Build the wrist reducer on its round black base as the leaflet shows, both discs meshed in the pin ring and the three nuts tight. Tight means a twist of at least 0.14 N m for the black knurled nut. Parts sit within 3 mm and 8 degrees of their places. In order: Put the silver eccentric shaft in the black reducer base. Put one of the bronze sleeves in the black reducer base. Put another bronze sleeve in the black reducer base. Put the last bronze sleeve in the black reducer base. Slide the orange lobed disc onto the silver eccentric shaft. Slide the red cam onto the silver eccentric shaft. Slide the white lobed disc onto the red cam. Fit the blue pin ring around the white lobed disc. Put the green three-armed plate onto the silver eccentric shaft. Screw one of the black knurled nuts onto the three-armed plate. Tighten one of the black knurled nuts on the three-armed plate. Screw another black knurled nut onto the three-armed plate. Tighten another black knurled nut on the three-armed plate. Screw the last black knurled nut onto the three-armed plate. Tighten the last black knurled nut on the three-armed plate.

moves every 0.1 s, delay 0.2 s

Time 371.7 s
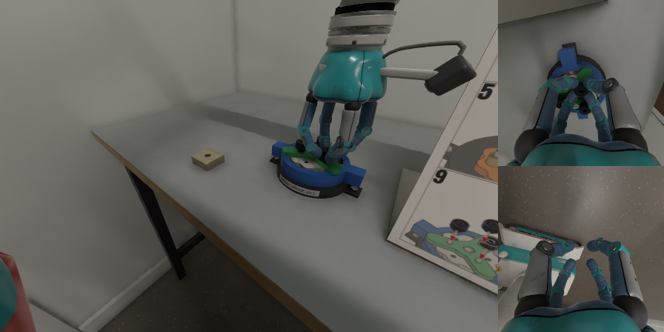C534 R554642124500600500412500452030t500478623i521500623m500522623r479500623e589525131 L530534308503600499491499400014t500514623i514500623m500486623r486500623e466452332 E534534

L500499500500503500500t500485491i478501486m501523486r519501488
L500499500501517500500t500478486i468501477m501532476r529501479
L500499499501533500500t500476483i466501474m501534473r531501476e500499500
L500499499501545500500i467501474r531501476
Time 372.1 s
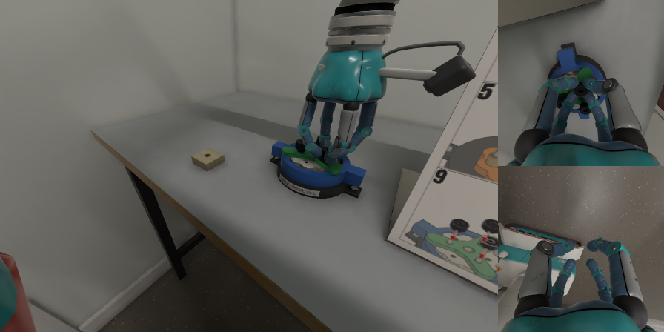C534 R554642124500600500412500452030t500478623i521500623m500522623r479500623e589525132 L530534308503600499486499401013t500513623i514500623m500487623r487500622e466452332 E534534

L500499499502551501500m501534473r530501477
L500499499502554501500i467501474m501534472r530501476
L500499500501555501500
L499499500500555501500e501502500
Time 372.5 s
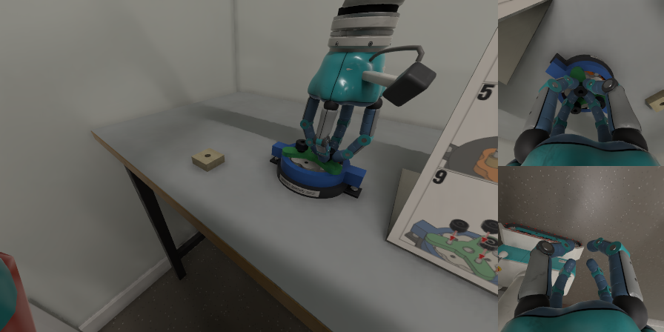C534 R554642124500600500412500452030t500478623i521500623m500522623r479500623e589525131 L530534308501600500426501433013t500513623i513500623m500487623r487500622e466453332 E534534

L499499499500552501500t500476484i467501475m501534472r529501478
L499498499500533500500
L500498499500512500500t500478485i466501474m501535472r530501478
hold
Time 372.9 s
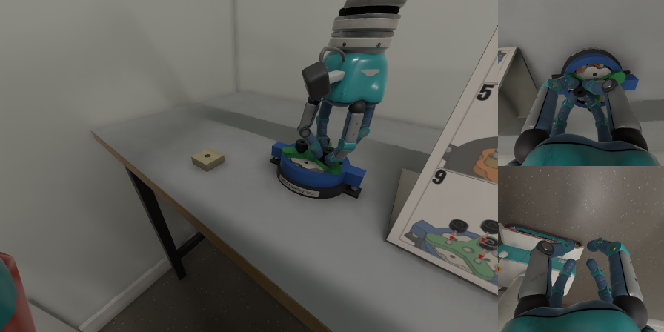C534 R554642124500600500412500452030t500478623i521500623m500522623r479500623e589525132 L530534308500600501400500502012t500512622i514500623m500486623r487500621e466454332 E534534

Lm501536471
Lt500484490i473501482m501529480r524501484
Lt500494497i490500495m500511495r509500496
Lt500501500i501500500m500499500r499500500
Lt500502500i502500500m500498500r498500500
